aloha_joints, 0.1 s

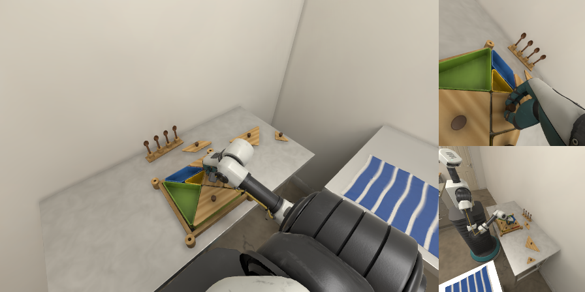R joints -10 30 128 25 -78 7, 382 -302 933, -2 -4 -100, 98 18 -3, 10, tips 15 32 124, 23 56 125, 7 58 126, -10 43 56, -22 42 51. Torso joints 427. Base. Head -40 46. Camera 54 -56 1530, 53 -44 -72, -64 -77 0
[-0.174, 0.522, 2.233, 0.434, -1.357, 0.127, 0.10, 0.015, 0.032, 0.124, 0.023, 0.056, 0.125, 0.007, 0.058, 0.126, -0.010, 0.043, 0.056, -0.022, 0.042, 0.051, 0.427, 0.000, 0.000, 0.000, -0.698, 0.803]

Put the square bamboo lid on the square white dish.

[-0.175, 0.521, 2.233, 0.433, -1.356, 0.126, 0.00, 0.015, 0.043, 0.121, 0.023, 0.051, 0.123, 0.006, 0.052, 0.123, -0.010, 0.043, 0.056, -0.021, 0.041, 0.051, 0.427, 0.000, 0.000, 0.000, -0.698, 0.803]
